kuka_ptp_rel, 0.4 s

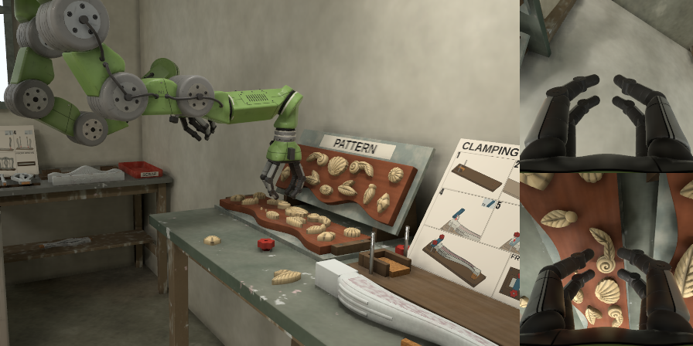R joints -8 31 47 15 40 -113 54, 644 -103 73, 0 4 -100, 99 -14 0, 32, tips 18 -24 146, 18 23 146, -18 25 146, -18 -27 146. L joints 11 -17 65 81 37 -112 -40, 586 300 205, 59 12 -80, -37 92 -13, 19, tips 19 17 147, 18 -18 147, -18 -18 147, -18 17 147. Torso joints 749. Base. Camera -111 -1268 371, 50 85 -17, 87 -50 2

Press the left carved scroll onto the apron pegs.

R: PTP_REL {A1 2.18, A2 -2.54, A3 2.39, A4 0.84, A5 5.06, A6 0.91, A7 -2.37}
R: GRIP(20.2)
R: SET_thumb({thumb_x 0.0, thumb_y 2.7, thumb_z 0.0})
R: SET_index({index_x 0.0, index_y -4.1, index_z 0.0})
R: SET_middle({middle_x 0.0, middle_y -4.6, middle_z 0.0})
R: SET_ring({ring_x 0.0, ring_y 4.7, ring_z 0.0})
L: GRIP(19.6)
